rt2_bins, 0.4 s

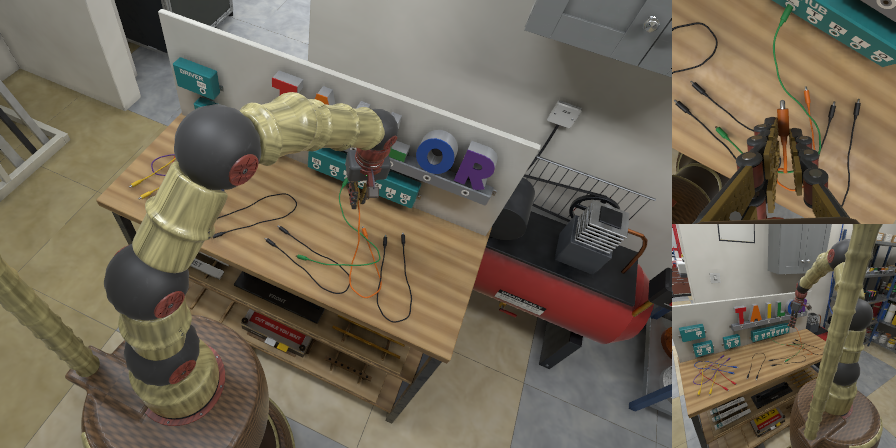R 584 -166 228, 13 7 -99, 53 -85 1, 11. Base. Camera -144 -344 1164, 55 17 -82, 41 -91 9

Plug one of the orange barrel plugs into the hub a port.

0 121 121 205 129 127 117 255 128 128 128
